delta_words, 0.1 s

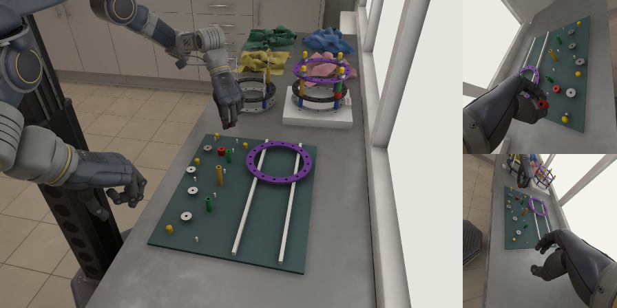R -213 423 411, 0 100 0, 75 0 66, 33, tips 14 23 125, 24 71 125, 6 71 126, -10 40 66, -21 39 59. L -41 556 865, 0 100 0, -42 0 91, 14, tips 14 -31 125, 24 -59 127, 6 -59 125, -9 -40 60, -21 -39 54. Base. Camera 641, -3 62 79, 100 4 0

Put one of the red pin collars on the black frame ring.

R right 0 close 1t500500500m500501500r500501499l500500500 L right 16 up 27 away 24 ccw 8 close 13t502488497i498508498m500504498r500500499l500500499
